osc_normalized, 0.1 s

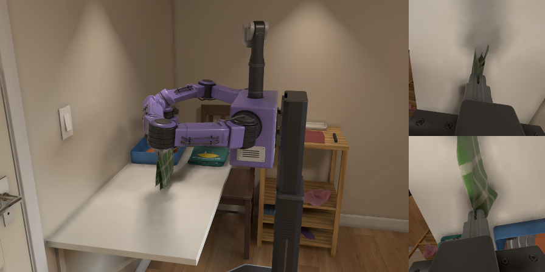R 439 -55 963, -8 0 -100, 100 1 -8, 2. L 439 92 965, -8 0 -100, 100 1 -8, 2. Base. Camera -71 1509 1526, 21 -93 -31, -98 -22 0

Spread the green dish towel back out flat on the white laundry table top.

[-0.099, -0.002, 0.007, 0.002, 0.043, -0.001, 1.00, -0.098, -0.003, 0.010, -0.003, 0.044, 0.000, 1.00, 0.000, 0.000, 0.000]
